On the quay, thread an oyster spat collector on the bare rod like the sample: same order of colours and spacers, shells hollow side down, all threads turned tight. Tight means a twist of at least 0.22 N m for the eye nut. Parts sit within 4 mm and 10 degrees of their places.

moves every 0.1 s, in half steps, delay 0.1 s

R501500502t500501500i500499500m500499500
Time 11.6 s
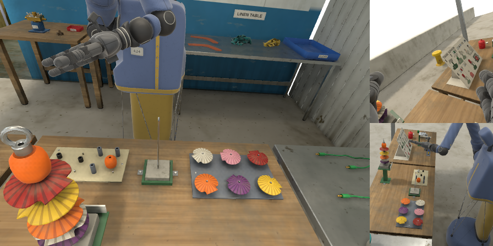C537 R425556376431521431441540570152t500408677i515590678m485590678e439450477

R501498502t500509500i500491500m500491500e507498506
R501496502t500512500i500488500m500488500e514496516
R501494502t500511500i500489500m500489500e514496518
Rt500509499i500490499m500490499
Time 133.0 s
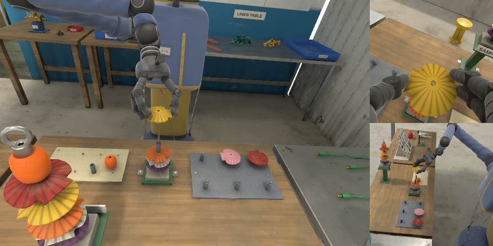C537 R489591383522567429409488461071t500452676i515539677m485552678e364527459

hold
hold
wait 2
R504500501
hold
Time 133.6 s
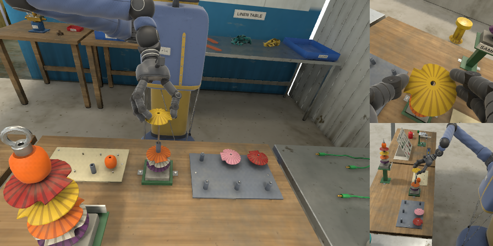C537 R489593383522567429409488461071t500452676i515539677m485552678e364528458

hold
hold
R504500501
R505504497
R503506495
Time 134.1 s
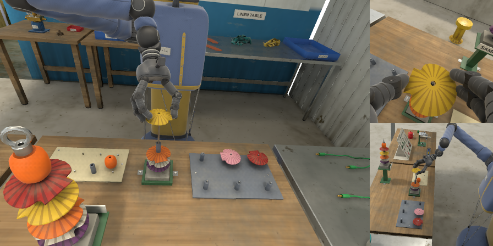C537 R489593383522567429409488461071t500452676i515539677m485552678e364528458

R502508499
R501508502
R501508502
R501508502
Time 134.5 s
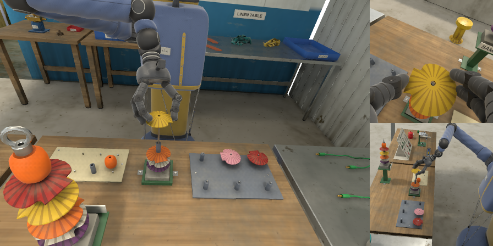C537 R489595382522567429409488461071t500452676i515539677m485552678e364529458

R503510503
R503510503
R501508502
R501506502
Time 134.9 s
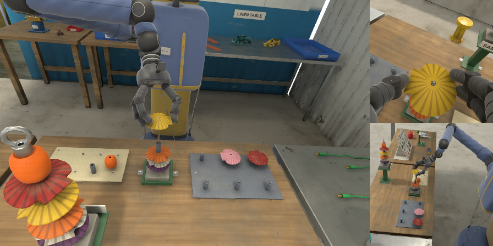C537 R489597382522567429409488461071t500452676i515539677m485552678e364530457

hold
hold
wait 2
R502500501
hold
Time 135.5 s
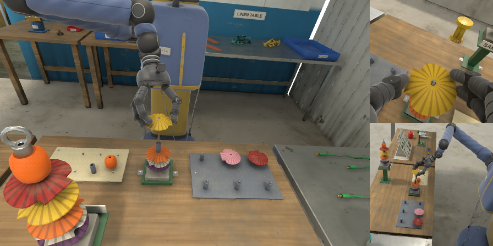C537 R489597382522567429409488461071t500452676i515539677m485552678e364531457

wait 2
R501502502
R501506502
R501508502
R503512503
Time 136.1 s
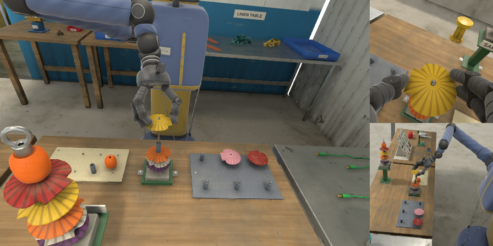C537 R489598382522567429409488461071t500452676i515539677m485552678e364531457

R503522503
R501538502e502516494
R501558502
R501572502
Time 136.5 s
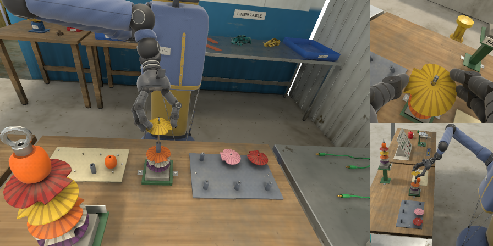C537 R489603382522567429409488461071t500452676i515539677m485552678e364534456

R501574502
R501562502
R503544503
R501528502
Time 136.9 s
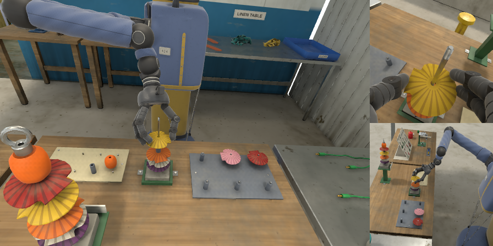C537 R489618382522567429409488461071t500452676i515539677m485552678e364542453

R501514502
hold
hold
hold
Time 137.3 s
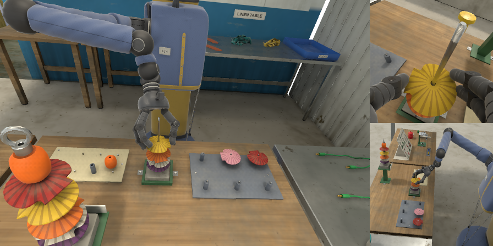C537 R489622382522567429409488461072t500451677i515539677m485552678e364545452

Rt500504500m500493500
Rt500501500m500499500
R501498502t500498500i500502500m500502500
Rt500497500i500503500m500503500
Rt500496500i500505500m500504500
Rt500492500i500513501m500507500
Rt500492500i500515501
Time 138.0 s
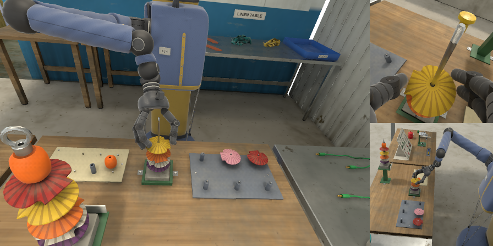C537 R489621382522567429409488461079t500448677i515543677m485556678e364545452

Ri500513501m500502500
Rm500498500
hold
hold
hold
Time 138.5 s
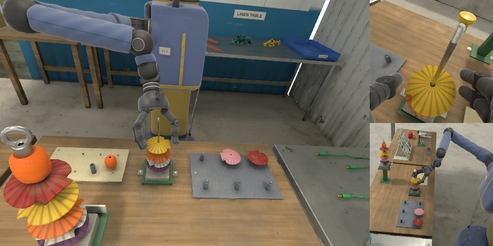C537 R489621382522567429409488461094t500441677i515557678m485559678e364545452

R500492506
R499478512e498478508
R497468518
R497466520
R498476514
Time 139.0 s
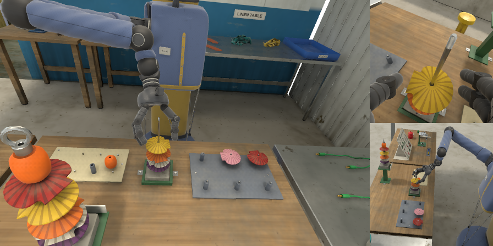C537 R489617384522567429409488461094t500441677i515557678m485558678e363541454

R500488506
hold
R501500502
hold
hold
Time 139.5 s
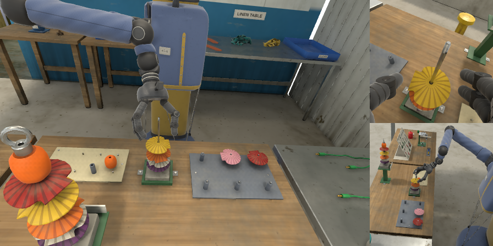C537 R488614385522567429409488461094t500441677i515557678m485558678e363539455

R499492512t500505500i500496500m500496500
R495484526t500513500i500488500m500489500
R490472539t500512500m500489500
R487466548t500511500i500488500m500489500
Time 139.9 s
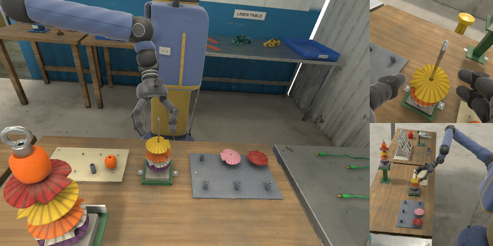C537 R487612389522567429409488461080t500449677i515551678m485552678e362538456

R479466550501504502500t500511500i500488500m500488500e493448525
R471476548503510505500t500511500i500488500m500488500e508416531
R457494532502520507500t500512500i500488500m500488500e527396532
R445516513504528507500t500512500i500488500m500487500e549394527
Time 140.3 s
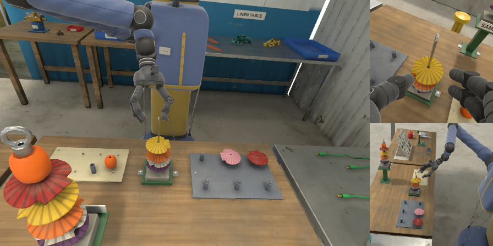C537 R481605399517567428407487465054t500462677i515537678m485538679e361527461

R444530494506534510500t500502500i500498500m500498500e571400514
R446536486505536512500t500505499i500496499m500496499e592404505
R450540479505538512500t500501500i500499500e607410501
R451540475506538510500t500505499i500496499m500495499e605434494
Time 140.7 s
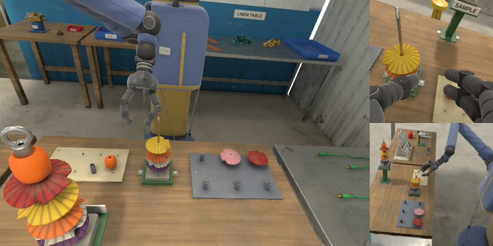C537 R468612397496570429402482488039t500469676i515530678m485531678e374506465

R451540473507538512500t500502500i500497500m500497500e606450488
R452538469507538512500t500500501i500499500m500501500e600470480
R455538468505538512500t500503500i500498500m500499500e595486475
R455540466503538511500t500501500m500497500e599488476
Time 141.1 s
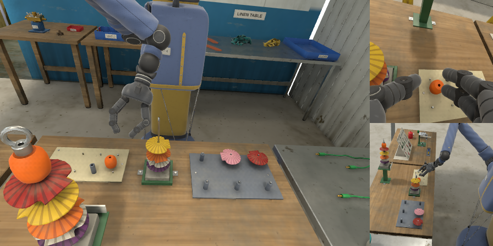C537 R457621391472572436404475514034t500471677i515527678m485529678e395495463

R456538464503538511500t500503499m500498500e592502472
R456536462506536510500t500500501m500498500e569526464
R449544456506532510500t500502500i500499500e546544458
R448546454502526509500t500505498i500496499m500497499e529550460
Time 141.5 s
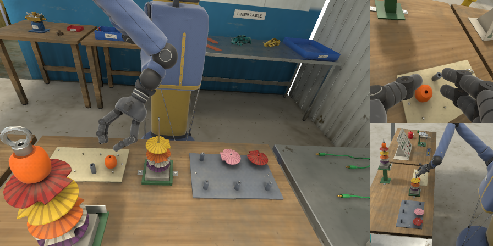C537 R446629383452571449413467537030t500473677i515526678m485526678e412496457

R456538462501516504500t500499500i500500501m500499501e509542471
R470526474499506502500
R485512488t500497501m500501501
hold
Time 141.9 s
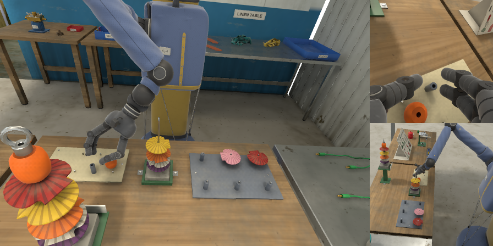C537 R437637375444570456418464546030t500474676i515526678m485525678e414504451

hold
hold
R493512502
R481526503500502500500
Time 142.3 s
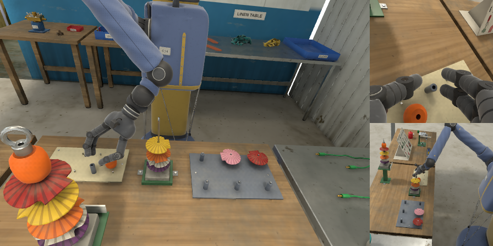C537 R437637375445570455418465545030t500473677i515526679m485526678e414504451

R472540503500506500500
R472546503500506500500
R481546503500504500500
R491540504
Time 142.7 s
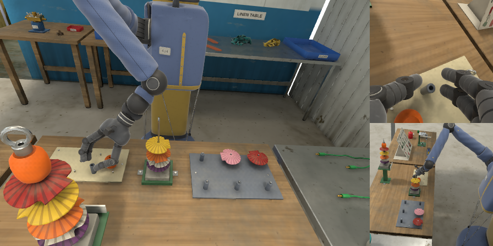C537 R431646375443570457420464548030t500473677i515526679m485526678e412509448

R497530503
R499520502
R501510502
hold
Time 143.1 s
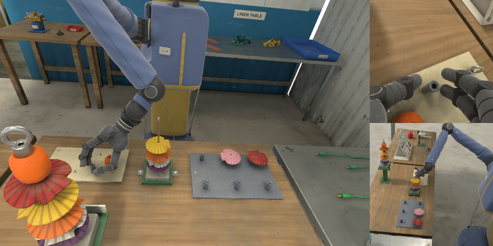C537 R430652375443570458420464548030t500473677i515526679m485526678e411514446

hold
hold
R502500501
hold
R500500500
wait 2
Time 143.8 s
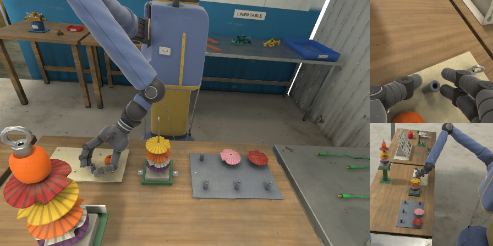C537 R430652375443570457420464548030t500473677i515526679m485526678e411514446

hold
Rt500508500i500490500m500491500
Rt500512500i500487500m500487500
Rt500505500i500495499m500495499
Rt500504499i500496499m500496499
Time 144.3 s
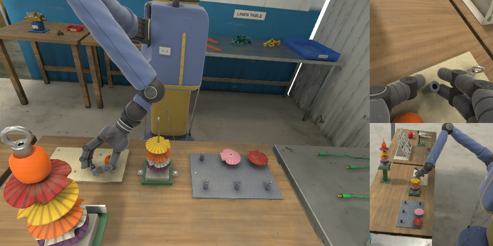C537 R430652375443570457420465548014t500481677i515517679m485518679e411514446

Rt500507498i500494498m500494498
Rt500510497i500491498m500492498
Ri500493498
Rm500492498
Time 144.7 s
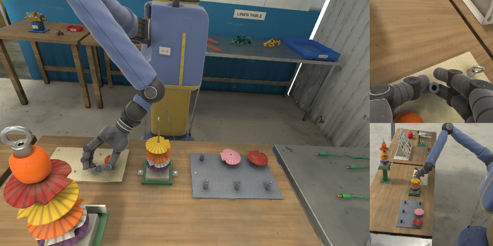C537 R430652375443570457420465548005t500486675i515511677m485516678e411514446

R501494502i500498499m500491497
R501484502m500490497
R506468502e503478511
R510454503i500499500
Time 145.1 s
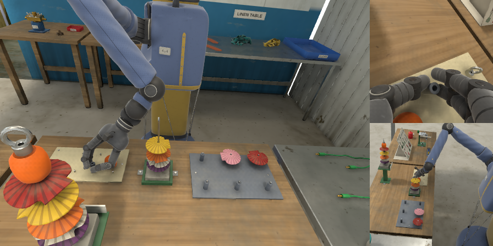C537 R430650375443570457420465548004t500486675i515508676m485516678e411513446

R524438504500496500500
R538422504499488502500
R552416505499478502500
R558418507501470502500e496440540
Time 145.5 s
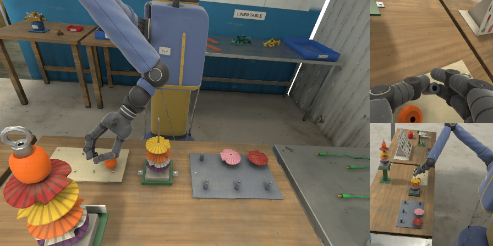C537 R436635375445570454417464543003t500486675i515508676m485516678e412505451

R556424508501466502500e489444543
R556426506501466502500e483450543
R556428506501464502500e474454543
R558430507499464502500e471458542
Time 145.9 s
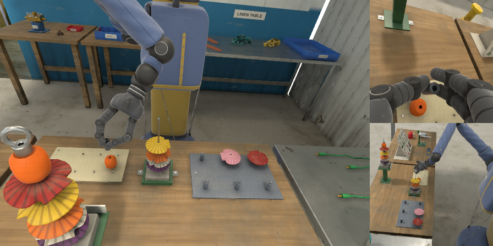C537 R448618376457570442410462521003t500486675i515508676m485516678e410492460

R556430506499464502500e467462541
R556430506502464501500e460466541
R556428506502464501500e458470541
R556428506499464502500e441494528
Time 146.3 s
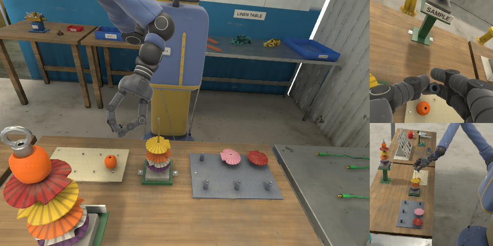C537 R461603377473570433408461496003t500486675i515508676m485516678e403483470

R556430506499464502500e432514515
R557432504502464501500
R564434506500466500500
R575438507499468502500
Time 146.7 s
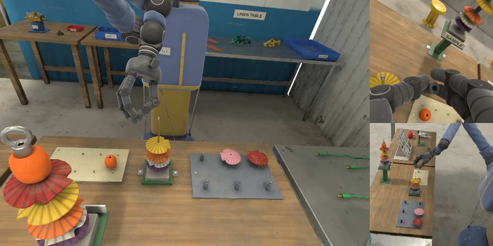C537 R473588378490570429413460472003t500486675i515508676m485516678e392483475

R573458506499476502500
R569480503500486500500e528492495
R555502504
R536516505500498500500
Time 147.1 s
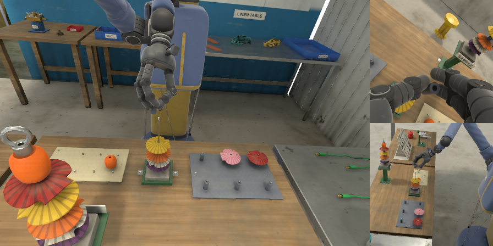C537 R488581378500570428418459460003t500486675i515508676m485516678e394480477

R515518504
hold
hold
hold
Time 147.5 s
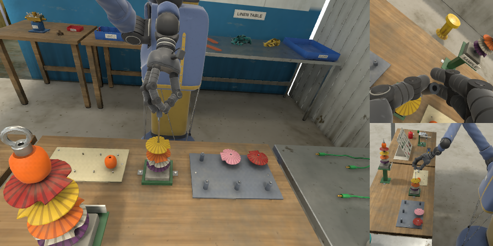C537 R491583379500570428419459459003t500486675i515508676m485516678e397481475

Rt500504499
hold
hold
R501502504504500501500t500505498
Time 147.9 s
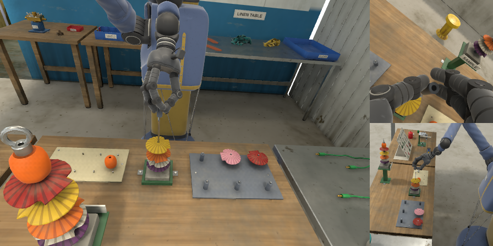C537 R491583379501570428419459459004t500485676i515508676m485515678e397481475

R500506506508500502500
R500506508508500502500m500492497
R500506508508500502500t500504499i500501501
R500508508
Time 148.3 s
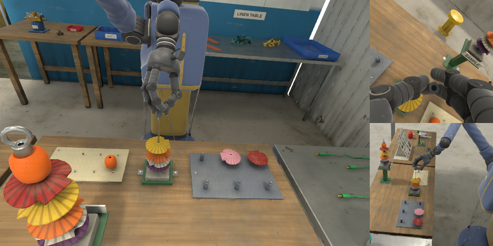C537 R491584380500573431419460458004t500485676i515508676m485515678e397481474

R501508504
R501508502m500493497
R503508503t500504499m500493498
R503510503t500503499i500501500m500494498
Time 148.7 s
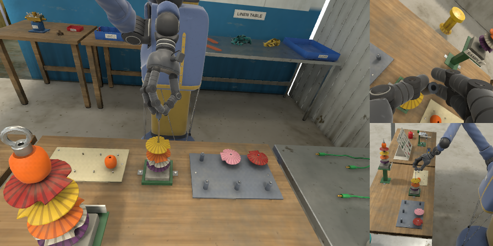C537 R491586380500574433419460457005t500485677i515509677m485515678e397481474

R502510501
R502512501t500503499i500502500m500495498
R501512502t500502499
R503512503
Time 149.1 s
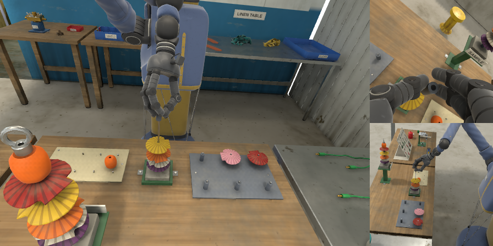C537 R491588380500574433419460457006t500484677i515510677m485515678e398482473

R503510503
R501508502t500505498i500499500m500494498
R501504502t500506498i500498500
Rm500493498
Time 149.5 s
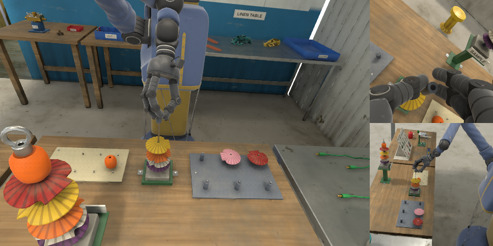C537 R491590380500574433419460457006t500484677i515510677m485515678e398483472

Rt500506498
Rt500505498
Rt500504499m500493498
Rt500503499i500501500m500494498
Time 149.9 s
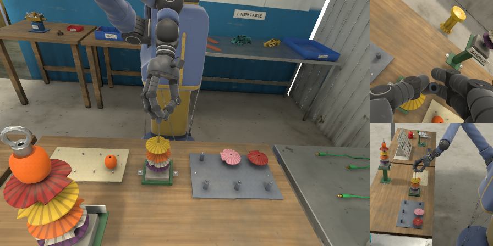C537 R491590380500574433419460457004t500485676i515509677m485515678e398483472

Rt500502499
Rt500502499i500502500m500495498
R503500505
hold
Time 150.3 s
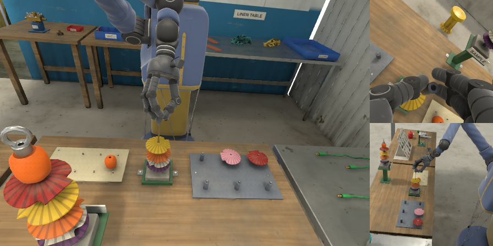C537 R491590380500574433419460457006t500484677i515510677m485515678e398483472

Rt500504498i500499500m500494498
Rt500505498
Ri500498500
R501508502t500505498m500493497
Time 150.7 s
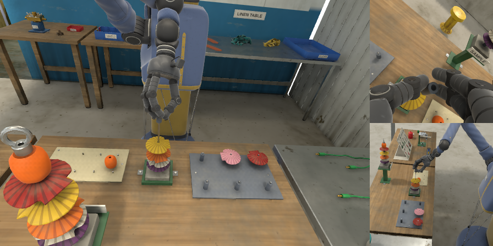C537 R491590380500574433419460457005t500485676i515510677m485515678e398483472

R501524502e502508492
R501546502e506516483
R502566501m500494498e508528471
R502572501e509532467
